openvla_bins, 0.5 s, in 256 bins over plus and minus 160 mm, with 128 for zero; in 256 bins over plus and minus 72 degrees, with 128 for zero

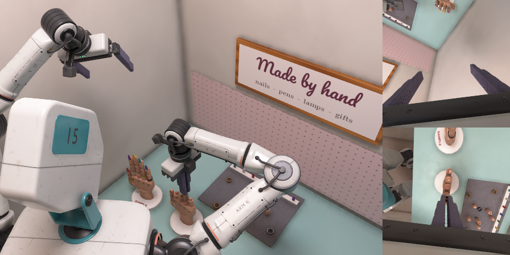R -21 204 1130, 6 74 68, 66 -54 52, 6. L -247 -171 1017, 19 22 96, -98 12 17, 128. Base. Camera 1930, -6 -73 -68

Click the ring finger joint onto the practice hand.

129 138 137 128 128 128 0 128 128 128 128 128 128 255 128 128 128
